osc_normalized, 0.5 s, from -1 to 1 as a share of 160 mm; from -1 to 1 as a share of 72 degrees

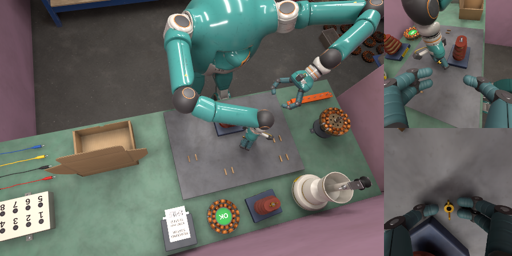R 493 -5 17, 0 0 -100, 82 -57 0, 30, tips 0 -24 129, 12 23 130, -12 23 130. L 404 110 190, 27 -71 -65, -96 -26 -10, 53, tips 0 36 134, 12 -35 135, -12 -35 135. Base. Camera 742 -404 1062, -31 15 -94, 23 97 8

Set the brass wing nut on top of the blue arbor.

[0.001, 0.001, 0.004, 0.000, 0.000, 0.000, 0.74, 0.000, 0.044, 0.001, 0.000, -0.045, 0.001, 0.000, -0.048, -0.002, 0.000, 0.000, 0.000, 0.000, 0.000, 0.000, 0.15, 0.000, 0.000, 0.000, 0.000, 0.000, 0.000, 0.000, 0.000, 0.000, 0.000, 0.000, 0.000]
